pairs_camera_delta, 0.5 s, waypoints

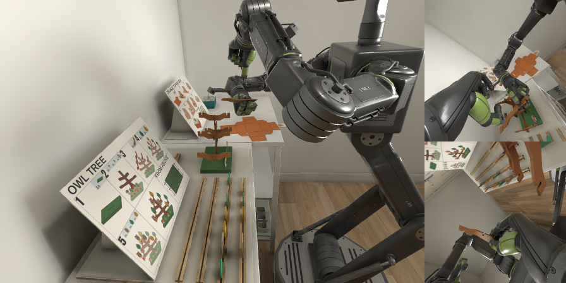R 113 -136 814, 14 -5 -99, 11 99 -3, 0, tips 15 40 124, 24 53 126, 6 53 125, -10 42 56, -22 41 51. L 96 -213 768, -12 75 65, -5 65 -76, 22, tips 17 -21 107, 17 -73 108, 6 -44 74, -10 -40 66, -22 -39 60. Base. Camera 554, -7 -89 -44

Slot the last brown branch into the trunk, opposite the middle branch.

R: position x=+12 y=-11 z=+8 rotation rx=-18.4 ry=+5.9 rz=+8.1 grip=+1 thumb thumb_x=+2 thumb_y=+17 thumb_z=-6 index index_x=-2 index_y=-9 index_z=-4 middle middle_x=-1 middle_y=-8 middle_z=-4 ring ring_x=+1 ring_y=-1 ring_z=+0 little little_x=+1 little_y=+0 little_z=+0 | L: position x=+16 y=-26 z=+0 rotation rx=+5.0 ry=+4.7 rz=+12.8 grip=+1 thumb thumb_x=+0 thumb_y=+0 thumb_z=+0 index index_x=+0 index_y=+0 index_z=-1 middle middle_x=+0 middle_y=+0 middle_z=-1 ring ring_x=+0 ring_y=+0 ring_z=+0 little little_x=+0 little_y=+0 little_z=-1 | base forward=-1 left=+0 turn_left=+0.0
